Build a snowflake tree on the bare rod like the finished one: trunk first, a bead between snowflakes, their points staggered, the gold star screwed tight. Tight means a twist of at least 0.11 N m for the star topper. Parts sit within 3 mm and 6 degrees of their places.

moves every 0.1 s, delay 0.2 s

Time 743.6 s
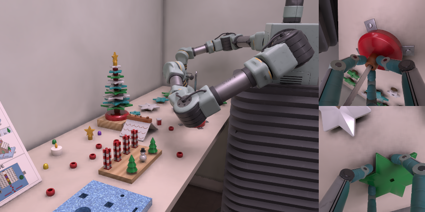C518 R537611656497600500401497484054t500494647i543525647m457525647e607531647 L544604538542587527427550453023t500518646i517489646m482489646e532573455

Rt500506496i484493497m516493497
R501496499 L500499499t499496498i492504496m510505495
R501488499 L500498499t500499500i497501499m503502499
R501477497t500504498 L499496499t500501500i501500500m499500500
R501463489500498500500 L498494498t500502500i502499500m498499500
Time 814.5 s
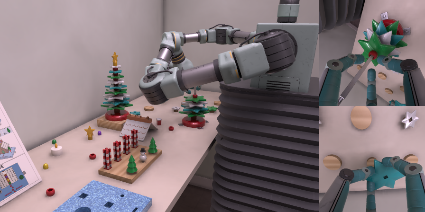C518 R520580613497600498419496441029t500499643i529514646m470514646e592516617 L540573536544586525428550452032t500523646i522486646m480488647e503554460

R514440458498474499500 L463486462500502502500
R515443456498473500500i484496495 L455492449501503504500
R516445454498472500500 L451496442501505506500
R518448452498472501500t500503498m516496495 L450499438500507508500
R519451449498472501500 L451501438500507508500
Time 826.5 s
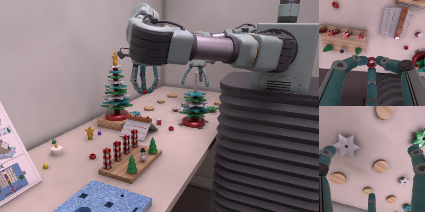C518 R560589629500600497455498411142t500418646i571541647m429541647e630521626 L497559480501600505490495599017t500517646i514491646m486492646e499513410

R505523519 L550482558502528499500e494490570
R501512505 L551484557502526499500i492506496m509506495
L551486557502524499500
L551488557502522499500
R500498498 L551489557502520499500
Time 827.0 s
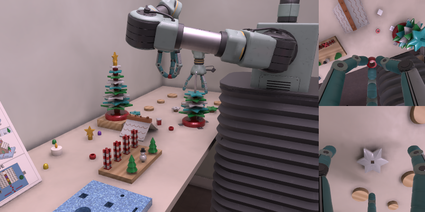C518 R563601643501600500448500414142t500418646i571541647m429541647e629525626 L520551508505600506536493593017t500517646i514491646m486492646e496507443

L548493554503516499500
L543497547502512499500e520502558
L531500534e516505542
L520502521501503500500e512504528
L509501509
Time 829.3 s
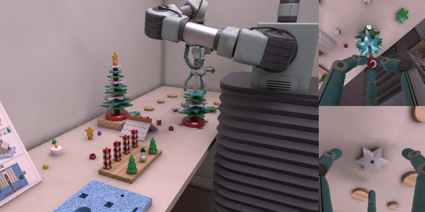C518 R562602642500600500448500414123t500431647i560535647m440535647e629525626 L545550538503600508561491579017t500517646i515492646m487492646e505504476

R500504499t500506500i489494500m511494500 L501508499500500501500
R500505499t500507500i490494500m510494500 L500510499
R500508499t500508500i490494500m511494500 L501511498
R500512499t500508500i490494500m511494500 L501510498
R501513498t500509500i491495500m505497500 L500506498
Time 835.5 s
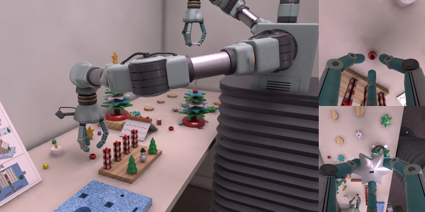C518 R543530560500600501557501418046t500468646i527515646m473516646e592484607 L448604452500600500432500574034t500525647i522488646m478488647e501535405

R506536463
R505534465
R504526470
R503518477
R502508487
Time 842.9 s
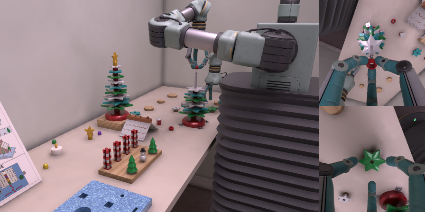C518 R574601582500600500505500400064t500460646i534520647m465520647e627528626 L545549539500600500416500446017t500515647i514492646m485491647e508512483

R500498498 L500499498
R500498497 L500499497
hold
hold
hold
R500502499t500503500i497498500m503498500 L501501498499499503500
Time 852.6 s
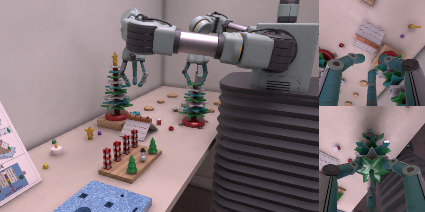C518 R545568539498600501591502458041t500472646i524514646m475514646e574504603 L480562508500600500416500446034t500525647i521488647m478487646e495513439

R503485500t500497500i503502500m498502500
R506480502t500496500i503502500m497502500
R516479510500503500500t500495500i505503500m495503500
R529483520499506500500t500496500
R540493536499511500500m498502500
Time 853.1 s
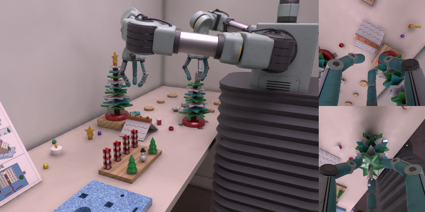C518 R547562540497600501590503457051t500467646i528517646m471516647e577500604 L480562508500600500416500446034t500525647i521488647m478487646e495513439

R544503549499515499500
R538513561500519499500t500499500
R529518567500522499500
R518522570500524499500e572521523
R510523571500525498500
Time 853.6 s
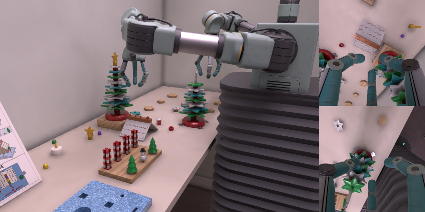C518 R564564564498600500577502436056t500464646i531518646m469518647e606506621 L480562508500600500416500446034t500525647i521488647m478487646e495513439

R504524572500524498500
R500523571501522499500
R501522567501517500500
R502519559502513500500
R504514543
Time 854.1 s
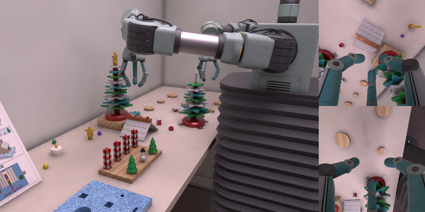C518 R566575597500600499548499412056t500464646i531518646m469518647e631515626 L480562508500600500416500446034t500525647i521488647m478487646e495513439

R503508527501504500500
R502503512501501500500
R501500504
hold
hold
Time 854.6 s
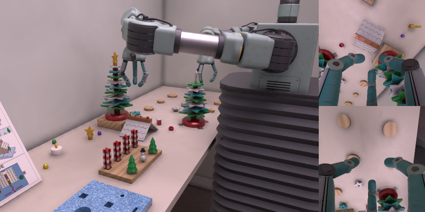C518 R567580610500600500542500409056t500464646i531518646m469518647e636517626 L480562508500600500416500446034t500525647i521488647m478487646e495513439

hold
hold
R500498498
R499498497
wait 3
B500500501
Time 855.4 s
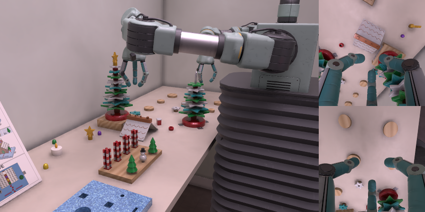C518 R566580610500600500542500409056t500464646i531518646m469518647e635517626 L480562508500600500416500446034t500525647i521488647m478487646e495513439

B498500509
B495501524
B492502540
R501497497 B490502553
B487502563
B486502568
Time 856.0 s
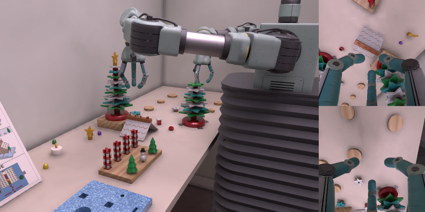C518 R558580604500600500550500413056t500464646i531518646m469518647e622517625 L480562495500600500421500439034t500525647i521488647m478487646e503513424

B486502568
B488502563
B489501554
B492501541
B495501525
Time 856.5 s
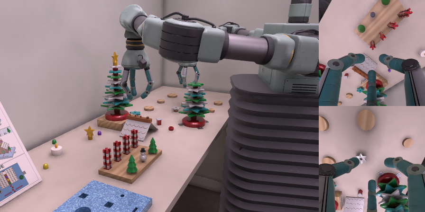C518 R536579582500600500569500428056t500464646i531518646m469518647e594517619 L487562458500600500438500422034t500525647i521488647m478487646e525513396

B499501512
B500500513
B501499527
B501499544
B501500557
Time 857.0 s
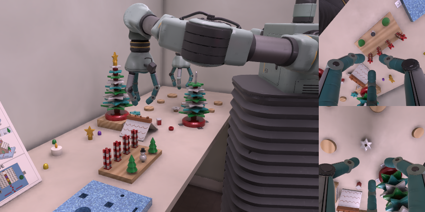C518 R529580574500600500575500434056t500464646i531518646m469518647e584517615 L491563446500600500444500417034t500525647i521488647m478487646e533513388

B500500566
B501500569
B501500567
B501499560
B500499549
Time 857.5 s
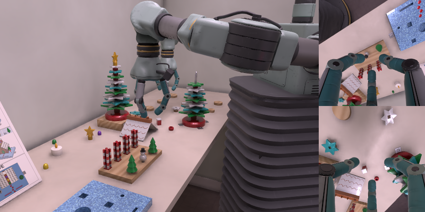C518 R509579549500600500588500452056t500464646i531518646m469518647e552517601 L501562416500600500465500406034t500525647i521488647m478487646e556513368

B500500535
B500500518
hold
hold
R496501505t500501500i500499500m501499500 B500500500
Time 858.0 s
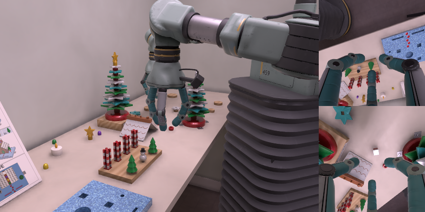C518 R501580533500600500593500464056t500464646i531518646m469518647e539517593 L510562400500600500477500403034t500525647i521488647m478487646e568513361

R491504511t500510500i492495500m509495500
R483509524500501501500t500502500i498498500m503498499
R477513536500502502500t500506498i492495498m508495497
R471515550500503503500t500505500i497498500m504497500
R468515559500503504500t500504501m502498501
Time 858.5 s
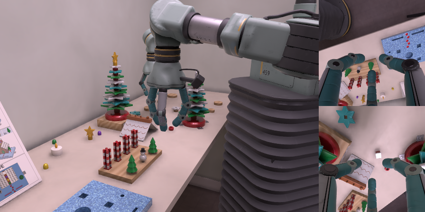C518 R496582539500600500593500464046t500469646i527516646m474515646e541519595 L510562400500600500477500403034t500525647i521488647m478487646e568513361

R463515561501504504500t500502501i498499501m501499501
R458515557501505505500t500501500i498499500m502499500
R449516545501505505500t500507497i492495497m509495497
R442518532500504505500t500502500i499499500m502499500
R442522516500503504500t500505499i494497498m506497498
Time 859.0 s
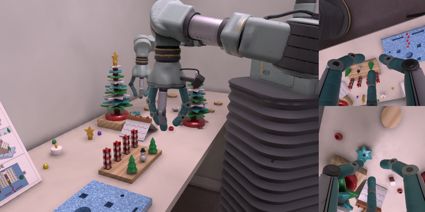C518 R477590565495600500590505458036t500474646i523513646m478513646e543522596 L510562400500600500477500403034t500525647i521488647m478487646e568513361

R450525505501502504500t500498502i502502502m496502502
R467523498t500498501
R483517496501501502500e481509478
R495509496
R499502497i501500500
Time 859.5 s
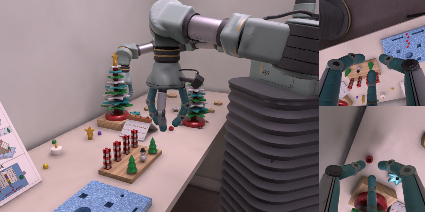C518 R455602571490600500589509454032t500476647i520512646m479512647e529528582 L509563400500600500477500403034t500525647i521488647m478487646e568513361

hold
hold
hold
R502501498
R502504498
R502510498
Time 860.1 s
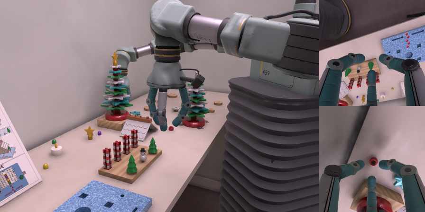C518 R454604571490599501588510454034t500475647i521512646m478512647e528528581 L510562400500600500477500403034t500525647i521488647m478487646e568513361

R502514498
R502516498
R502514499499500500500
R501510499
R501506500
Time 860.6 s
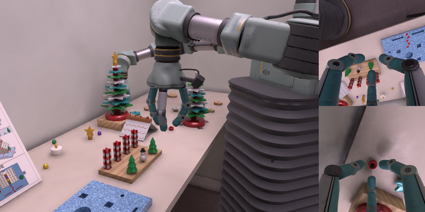C518 R454610570490599501588509454034t500475647i521512646m478512647e528531580 L510562400500600500477500403034t500525647i521488647m478487646e568513361

R502502499
hold
R502498499
hold
hold
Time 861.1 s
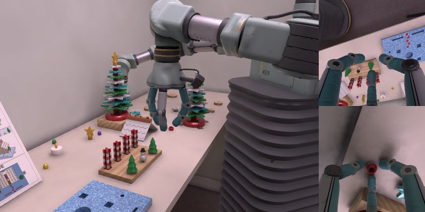C518 R454613570490599500588509454034t500475647i521512646m478512647e527533580 L510562400500600500477500403034t500525647i521488647m478487646e568513361

Rt500505500i496498500m505497500
hold
Rt500505500i496498500m505497500
Rt500505500i496497500m505497500
Rt500505500i496497500m505497500
Rt500505500i496497500m505497500
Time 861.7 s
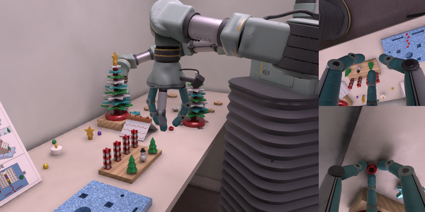C518 R454613570490599500588509454023t500481647i517510647m484509647e527533580 L510562400500600500477500403034t500525647i521488647m478487646e568513361

Rt500502499i498499499m503499498
Rt500505497i494497497m507496496
Rt500508495i490494494m511494493
Rt500509496i488494494m511493494
Ri489494494
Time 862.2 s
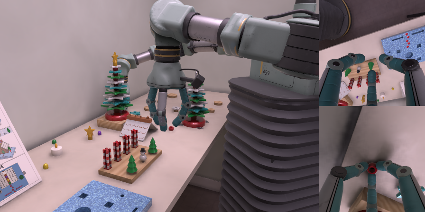C518 R454613570490599500588509454018t500483646i516509647m486508647e527533580 L510562400500600500477500403034t500525647i521488647m478487646e568513361

hold
hold
R502487499
R504474498
R515458494
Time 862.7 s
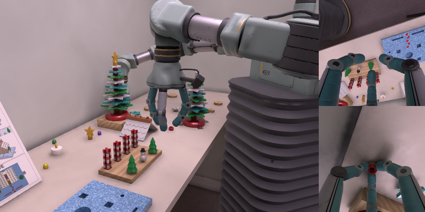C518 R454612570490599500588509454017t500484646i515509646m486508646e527532580 L510562400500600500477500403034t500525647i521488647m478487646e568513361

R530450489
R545447481500502500500
R555449473500503500500
R559453465500503500500
R560456460500503499500
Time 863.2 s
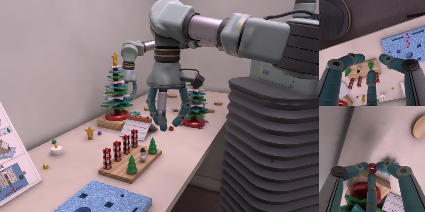C518 R468591564489599500587510452017t500484646i515509646m486508646e539522593 L510562400500600500477500403034t500525647i521488647m478487646e568513361

R559460455500504499500
R557462451500505498500
R554464447500505499500
R551465443500505499500e485483488
R548467439499505499500e476479479
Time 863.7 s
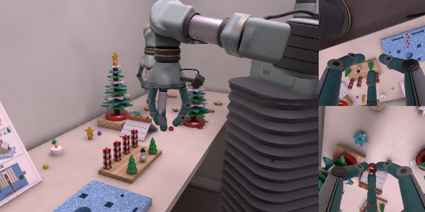C518 R495572544488599501584510446017t500484646i515509646m486508646e546517598 L510562400500600500477500403034t500525647i521488647m478487646e568513361

R545468436499505498500
R541469432500505498500
R537470430500506498500
R533472427500506499500
R530474425499505499500
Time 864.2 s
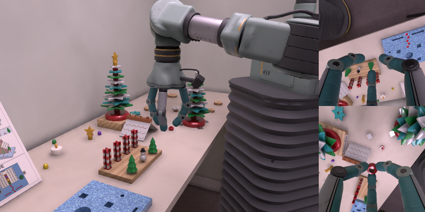C518 R515558515489599502579510439017t500484646i515509646m486508646e531507583 L510562400500600500477500403034t500525647i521488647m478487646e568513361

R526476423499505499500
R523477421499505499500e469477415
R519479421500504499500
R517481420500504500500i491493495m510493495
R514484420499503500500
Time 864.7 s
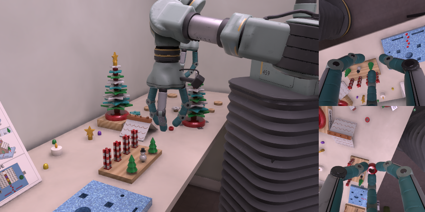C518 R527547480490599503574510433017t500483646i515509646m486508646e515495545 L510562400500600500477500403034t500525647i521488647m478487646e568513361

R513486421499503500500
R512490426499503500500
R513495434
R512499452
R509501470
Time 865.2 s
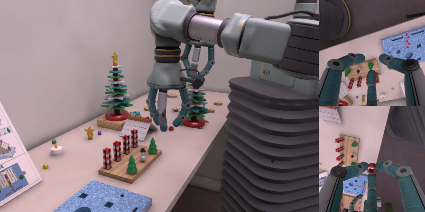C518 R534542444490599504570510429017t500483647i515508646m486508647e517489507 L510562399500600500477500403034t500525647i521488647m478487646e568513361

R505501487
hold
R501499501t500509496i490495496m509492495
hold
hold
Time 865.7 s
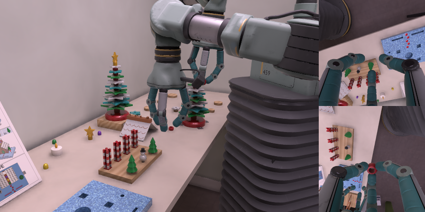C518 R536542435490599504570510429017t500483647i515508646m486508647e519489499 L510562400500600500477500403034t500525647i521488647m478487646e568513361

hold
hold
R501499503i492493495m510492494
R500499504
hold
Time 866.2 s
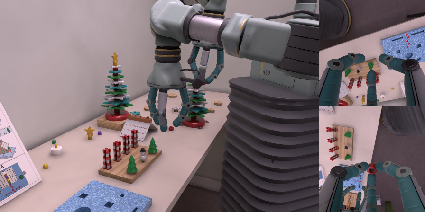C518 R536542435490599503570509429017t500483647i514509646m486508647e519489499 L510562399500600500477500403034t500525647i521488647m478487646e568513361

hold
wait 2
R501499501 B500500497
B500500489
B500500480
B501500471
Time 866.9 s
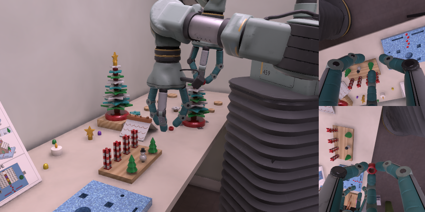C518 R536542436490599504570510429017t500483647i515508646m486507647e519490501 L509562400500600500477500403034t500525647i521488647m478487646e567513362

B501500462
B501499454
B501499447
B501500440
B501500433
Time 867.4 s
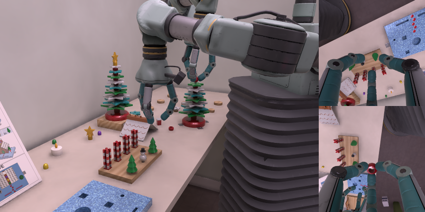C518 R531543449491599505560510420017t500483647i515508646m486507647e523490517 L500563417500600500464500407034t500525647i521488647m478487646e550513372

B501499428
B501499424
B501499421
B501499418
B501499417
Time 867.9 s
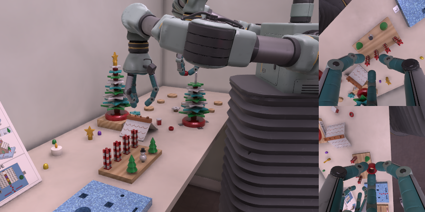C518 R526543475492599507537509408017t500483647i515508646m486507647e537490543 L488563452500600500441500419034t500525647i521488647m478487646e524513397

B501500417
B501500417
B502500419
R502499500 B502499422
B501499426
